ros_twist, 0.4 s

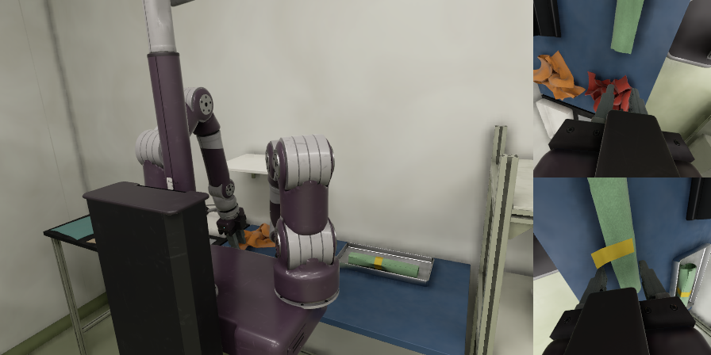R 381 -5 866, 43 1 -90, 90 -1 43, 60. L 355 200 952, 26 0 -97, -97 -1 -26, 29. Base. Camera -503 -461 1480, 82 51 -27, 51 -86 -6

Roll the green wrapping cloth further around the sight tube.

right_twist: {linear: {x: 0.006, y: 0.000, z: -0.008}, angular: {x: -0.02, y: 0.01, z: 0.00}}
right_gripper: {position: 0.057}
left_twist: {linear: {x: 0.000, y: -0.002, z: 0.000}, angular: {x: 0.00, y: 0.00, z: 0.00}}
left_gripper: {position: 0.029}
cmd_vel: {linear: {x: 0.000, y: 0.000}, angular: {z: 0.000}}
